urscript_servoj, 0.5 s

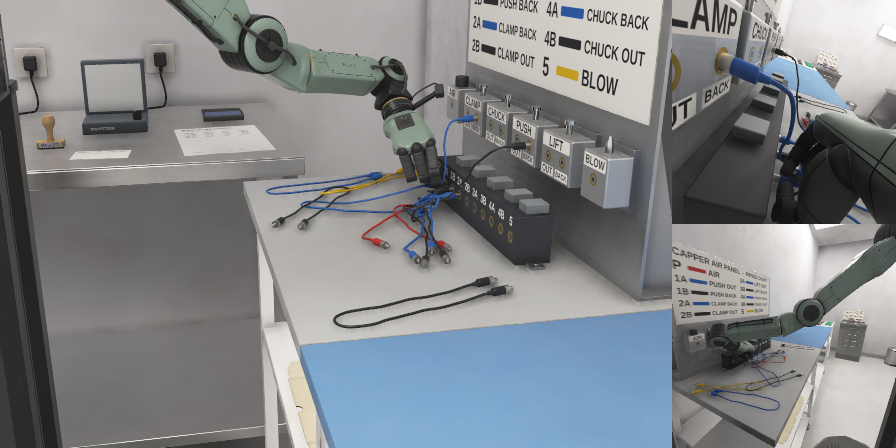R joints -30 42 39 -45 -99 135, 681 152 34, 27 -19 -94, -17 -97 15, 0, tips 20 43 129, 25 66 131, 8 55 75, -14 52 67. Torso joints 744. Base. Camera 219 -1326 477, 17 93 -32, 98 -18 -1
servoj([-0.5295, 0.7263, 0.6766, -0.7776, -1.7318, 2.3549])
rq_move(255)
set_thumb([0.020, 0.043, 0.129])
set_index([0.025, 0.066, 0.131])
set_middle([0.008, 0.055, 0.075])
set_ring([-0.014, 0.052, 0.067])
set_torso([0.744])
set_base([0.000, 0.000, 0.0000])

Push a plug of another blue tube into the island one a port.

servoj([-0.5199, 0.7783, 0.5804, -0.7743, -1.6937, 2.3798])
set_thumb([0.026, 0.066, 0.115])
set_index([0.030, 0.044, 0.115])
